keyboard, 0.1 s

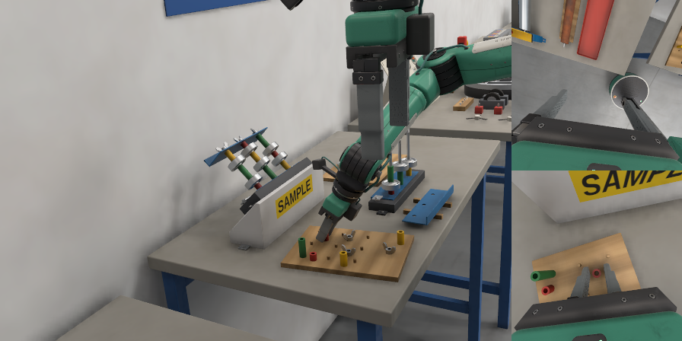R 107 581 1198, -40 88 24, 53 0 85, 27. L 121 158 556, 0 100 0, 43 0 90, 110. Base. Camera 611, -3 32 95, 99 10 0

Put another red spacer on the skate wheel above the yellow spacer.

R> x23
